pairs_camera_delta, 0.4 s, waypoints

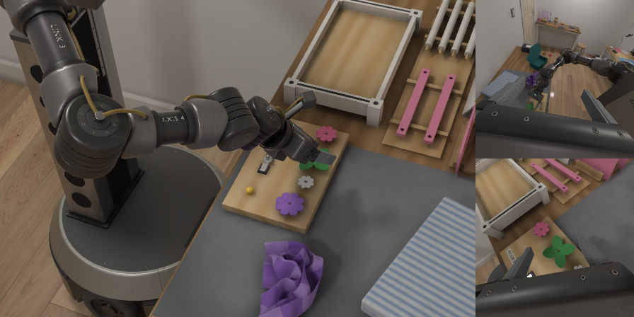R 143 -26 1524, 57 16 81, 62 56 -55, 87. L 82 -522 1264, -36 91 -19, -90 -28 35, 110. Camera 1994, -5 -67 -74

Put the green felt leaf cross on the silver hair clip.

R: position x=+5 y=+5 z=+6 rotation rx=-0.1 ry=+0.1 rz=+0.0 | L: position x=-1 y=+0 z=+0 rotation rx=+0.0 ry=+0.0 rz=+0.0
